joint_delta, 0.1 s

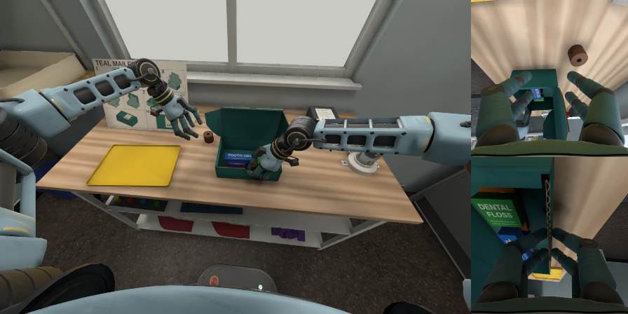R joints 105 36 -117 109 -76 44 62, 451 -28 61, 7 43 -90, -100 -2 -9, 2, tips 18 -8 132, 19 11 131, -19 10 132, -19 -9 132. L joints 99 49 -99 78 -63 74 26, 565 209 135, 6 -42 -90, 100 2 5, 52, tips 19 34 131, 19 -34 131, -19 -34 131, -19 34 131. Torso joints 607. Base. Head 6 50. Camera 130 8 522, 63 6 -77, 10 -100 0

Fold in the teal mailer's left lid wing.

R497496499498497497502498t500503498i500495498m500495498r500505498 L495477503461503506486501t500500500i500500500m500499499r500500500 B500500500
